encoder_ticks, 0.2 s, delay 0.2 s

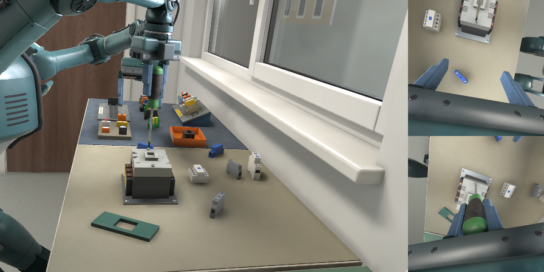R joints 138 7 -111 80 139 -88 117, 413 13 238, 0 0 -100, 81 59 0, 29. L joints 105 58 -80 116 119 -81 -23, 385 144 174, 3 -46 -89, -100 -8 1, 96. Torso joints 243. Base. Camera 377 -850 402, 19 94 -29, 98 -16 12
3613,2129,780,2962,3625,1050,3379,29,3237,2709,1140,3368,3400,1123,1784,96,243,0,0,2048

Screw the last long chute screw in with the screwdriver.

3532,2152,894,2962,3527,990,2848,0,3237,2709,1140,3369,3399,1123,1784,96,243,0,0,2048
